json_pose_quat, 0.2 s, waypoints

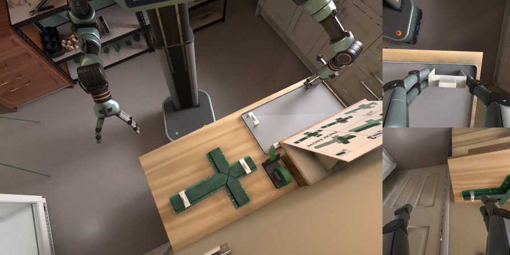R 408 -272 246, 60 1 -80, -12 99 -8, 126, tips 0 -75 146, 12 74 147, -12 74 147. L 242 664 50, -10 -3 -99, -25 97 0, 65, tips 0 43 145, 12 -39 147, -12 -39 147. Base. Camera 713 12 943, -37 0 -93, 17 98 -7
{"right": {"position": [0.408, -0.272, 0.246], "rotation": [0.316, -0.069, 0.946, -0.020], "gripper": 0.126, "thumb": [0.000, -0.075, 0.146], "index": [0.012, 0.074, 0.147], "middle": [-0.012, 0.074, 0.147]}, "left": {"position": [0.242, 0.664, 0.050], "rotation": [0.053, 0.124, -0.991, 0.009], "gripper": 0.065, "thumb": [0.000, 0.043, 0.145], "index": [0.012, -0.039, 0.147], "middle": [-0.012, -0.039, 0.147]}, "base": [0.000, 0.000, 0.000]}

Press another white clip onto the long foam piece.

{"right": {"rotation": [0.311, -0.065, 0.948, -0.022]}, "left": {"position": [0.242, 0.664, 0.049], "gripper": 0.047, "thumb": [0.000, 0.016, 0.140], "index": [0.012, -0.021, 0.144], "middle": [-0.012, -0.021, 0.144]}, "base": [-0.001, 0.000, 0.001]}
